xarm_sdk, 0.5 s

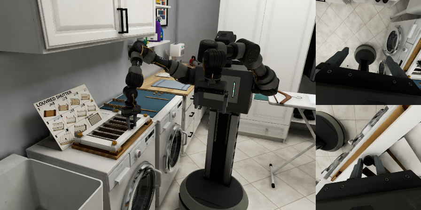R 501 -432 89, 0 0 -100, 90 -43 0, 33. L 606 60 336, 0 0 -100, 0 -100 0, 110. Base. Camera 1479 280 692, -82 -44 -37, -48 88 0
right.set_servo_cartesian([501.0, -431.6, 88.7, -179.9, 0.0, 64.4])
right.set_gripper_position(252)
left.set_servo_cartesian([605.9, 59.9, 335.7, -180.0, 0.0, 0.0])
left.set_gripper_position(850)
base.move(0.0, 0.0, 0.0)

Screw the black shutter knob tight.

right.set_servo_cartesian([501.2, -431.4, 89.5, -180.0, 0.0, 72.0])
right.set_gripper_position(129)
left.set_servo_cartesian([605.8, 60.1, 335.7, -180.0, 0.0, 0.0])
base.move(-0.1, 0.0, 0.0)
